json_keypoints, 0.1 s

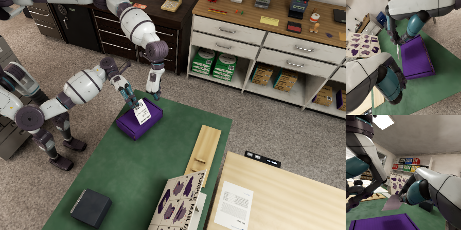R 772 60 1018, 68 -33 -65, 36 -63 69, 0, tips 22 54 154, 31 68 155, 5 69 155. L 849 185 981, 19 24 -95, -3 97 24, 0, tips 29 -54 100, 26 -59 153, 8 -54 93. Base. Camera 1176 -538 1879, -19 56 -81, 94 35 3
{"right": {"points": [690.8, 100.2, 1096.5, 768.8, 66.7, 1011.1, 776.0, 54.2, 1024.9], "thumb": [22.3, 53.9, 153.5], "index": [30.6, 68.3, 154.9], "middle": [5.4, 68.9, 154.9]}, "left": {"points": [825.9, 155.9, 1095.5, 848.7, 194.9, 983.9, 849.4, 175.5, 979.0], "thumb": [29.3, -53.7, 100.1], "index": [26.0, -59.5, 153.5], "middle": [8.2, -54.2, 93.0]}, "base": [0.0, 0.0, 0.000]}

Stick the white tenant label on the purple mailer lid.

{"right": {"points": [690.3, 100.4, 1096.2, 768.2, 67.0, 1010.7, 775.4, 54.4, 1024.6], "thumb": [23.6, 58.6, 152.2], "index": [30.0, 61.5, 152.6], "middle": [5.3, 69.4, 155.1]}, "left": {"points": [829.8, 146.4, 1093.5, 846.1, 189.1, 982.1, 850.0, 170.1, 977.2], "thumb": [29.5, -54.7, 100.0], "index": [24.9, -61.6, 153.7], "middle": [8.2, -54.6, 93.2]}}
